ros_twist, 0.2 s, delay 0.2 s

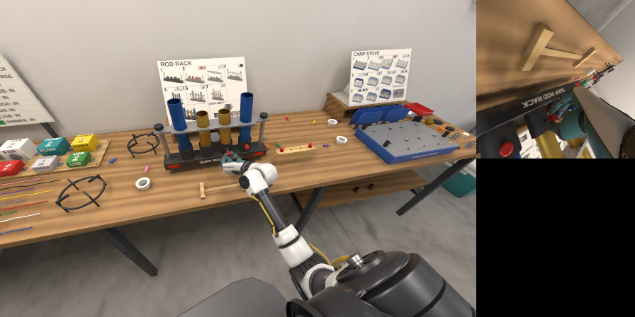R 603 -286 114, 97 -23 1, 20 80 -57, 9, tips 14 35 124, 24 57 125, 6 60 125, -10 40 57, -22 42 50. Base. Head -28 42. Camera 83 -43 649, 63 -35 -70, -47 -88 2

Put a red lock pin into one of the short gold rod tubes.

twist: {linear: {x: 0.028, y: -0.008, z: -0.001}, angular: {x: 0.00, y: 0.00, z: 0.00}}
gripper: {position: 0.000}
thumb: {thumb_x: 0.000, thumb_y: 0.000, thumb_z: 0.000}
index: {index_x: 0.000, index_y: 0.000, index_z: 0.000}
middle: {middle_x: 0.000, middle_y: 0.000, middle_z: 0.000}
ring: {ring_x: 0.000, ring_y: 0.000, ring_z: 0.000}
little: {little_x: 0.000, little_y: 0.000, little_z: 0.000}
cmd_vel: {linear: {x: 0.000, y: 0.000}, angular: {z: 0.00}}
head: {pan: 0.00, tilt: 0.00}
